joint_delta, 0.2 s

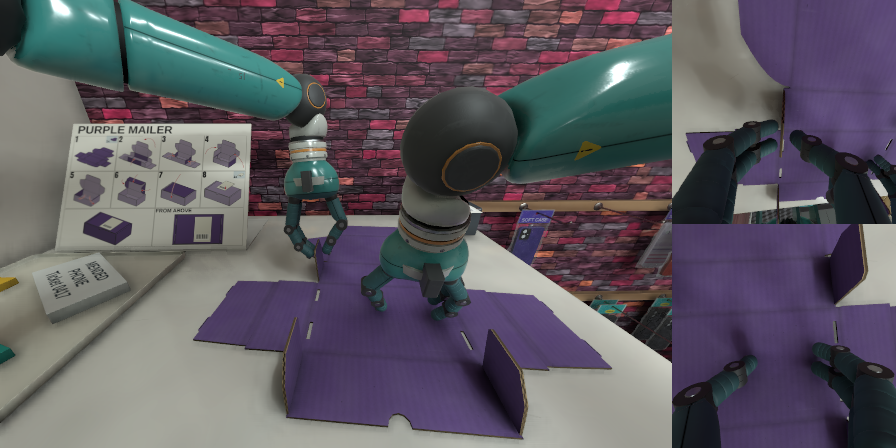R joints 81 42 -84 110 -125 80 1, 456 -81 22, 35 -6 -93, -3 -100 5, 59, tips 0 -38 146, 12 39 147, -12 38 147. L joints 90 28 -79 54 -80 83 -48, 548 60 60, -14 -9 -99, 0 -100 9, 12, tips 0 15 145, 12 -14 147, -12 -14 147. Torso joints 480. Base. Camera 198 6 251, 92 6 -39, 7 -100 0

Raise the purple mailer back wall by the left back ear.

R493489489484492496499509t500488501i500500500m500496501 L499497499493497496496491t500495500i500505500m500505500 T499 B500500500
